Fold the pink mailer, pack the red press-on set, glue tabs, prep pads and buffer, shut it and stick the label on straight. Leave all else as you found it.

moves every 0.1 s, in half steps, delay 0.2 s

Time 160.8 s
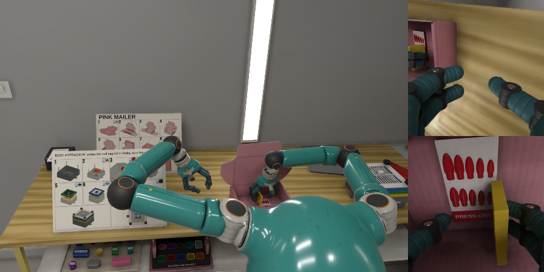C529 R568731531494597524402499481056t500463646i512536647m488537647e646672522 L502702506549587509415550484026t500522645i512479646m488479646e444652432

R500466500
R503438500t500497500i500503500m500502500
R517420503500502500500
R538418504500506500500
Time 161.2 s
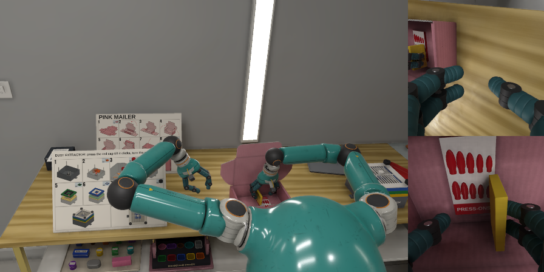C529 R568723531494597524402499481056t500463646i512536647m488537647e647668522 L502702506549587509415550484026t500522645i512479646m488479646e444652432

R568432505499510501500
R592450509497514500500e583470478
R602462510497516500500e592474469
R603462509499518501500
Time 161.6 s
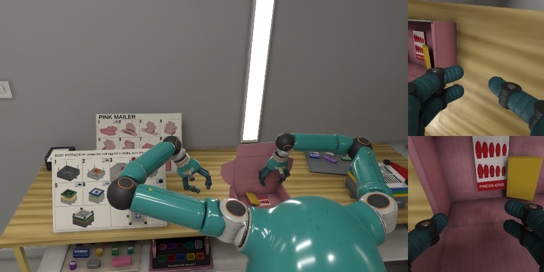C529 R579709532495597524401498486060t500461646i512538647m488538647e654662520 L502702506549587509415550484026t500522645i512479646m488479646e444652432

R603462509497518500500
R605462510497516500500
R605464510497518500500
R603466509497520500500
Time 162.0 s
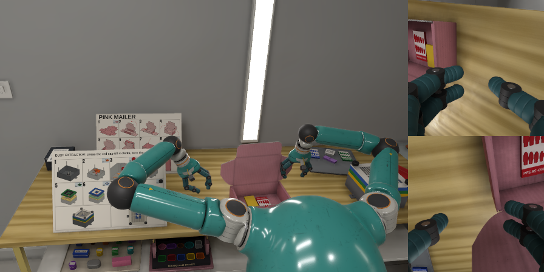C529 R604700535497597523400497501060t500461646i512539647m488538647e679656509 L502702506549587509415550484026t500522645i512479646m488479646e444652432

R605470510497526500500
R606476509497532500500e561482437
R608482507496536501500
R609484509496540501500
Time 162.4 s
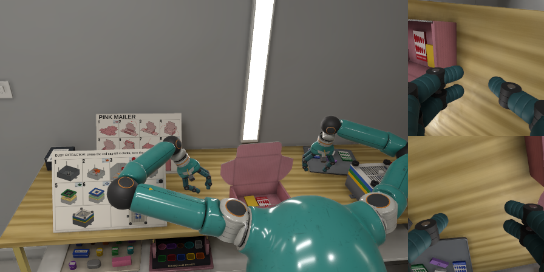C529 R624694536499598521401496517060t500461646i512539647m488538647e691655499 L502702506549587509415550484026t500522645i512479646m488479646e444652432

R609486509496542501500
R609488509496540501500
R609486509496540501500
R608486507496542501500
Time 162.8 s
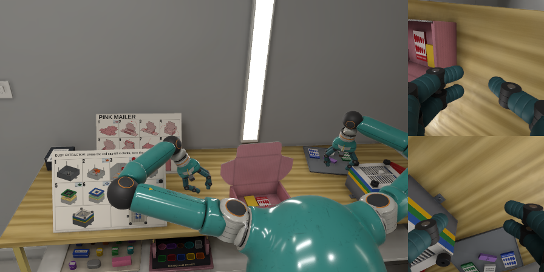C529 R648691538503598517411495545060t500461646i512539647m488538647e703652485 L502702506549587509415550484026t500522645i512479646m488479646e444652432

R608486507496542501500
R606486509496540501500
R596488507497534500500
R576490505499528501500
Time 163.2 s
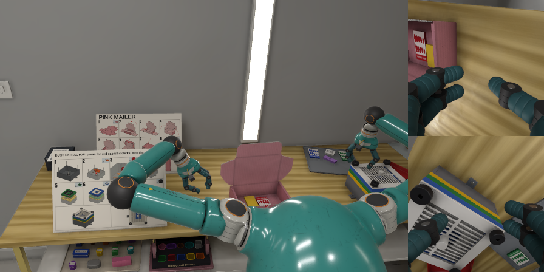C529 R675687541506599512432496573060t500461646i512539647m488538647e710652473 L502702506549587509415550484026t500522645i512479646m488479646e444652432

R542494502500516500500
R513498501
hold
hold
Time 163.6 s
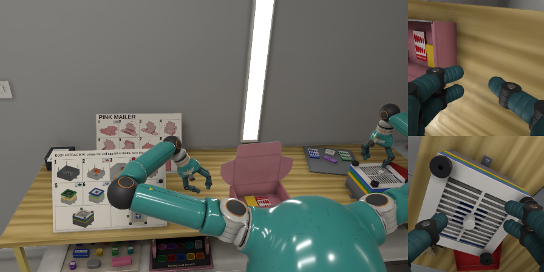C529 R686686541507599510442496581060t500461646i512539647m488538647e711651470 L502702506549587509415550484026t500522645i512479646m488479646e444652432

hold
hold
R499498501
hold
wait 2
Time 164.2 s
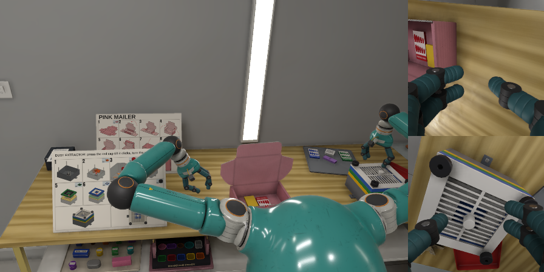C529 R685686542507599510442496581060t500461646i512539647m488538647e711651470 L502702506549587509415550484026t500522645i512479646m488479646e444652432

B501498503
B503494512
B506487524
B508480536
B511475546
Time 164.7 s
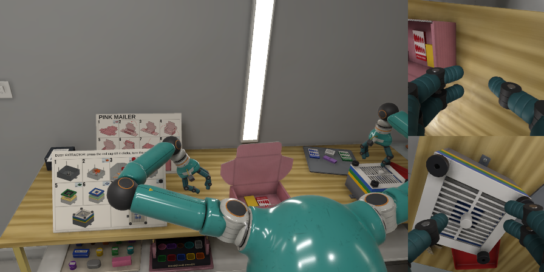C529 R684685545507599511440496580060t500461646i512539647m488538647e711651476 L501702505549587510415550482026t500522645i512479646m488479646e446652428

B513471553
B515468558
B515467560
B515468559
